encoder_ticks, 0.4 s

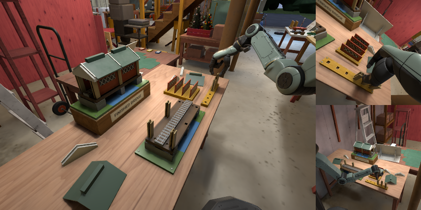R joints 8 25 86 31 -90 -52, 678 29 143, 0 0 -100, 65 76 0, 15, tips 19 32 149, 20 80 150, 8 52 89, -13 48 80. Torso joints 738. Base. Camera -82 532 508, 79 -15 -59, -17 -98 2
2142,2336,3031,2398,1023,1459,15,19,32,149,20,80,150,8,52,89,-13,48,80,738,0,0,2048

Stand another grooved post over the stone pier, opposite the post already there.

2141,2328,3019,2395,1046,1453,14,19,32,148,20,80,150,7,52,89,-13,48,79,738,0,0,2048
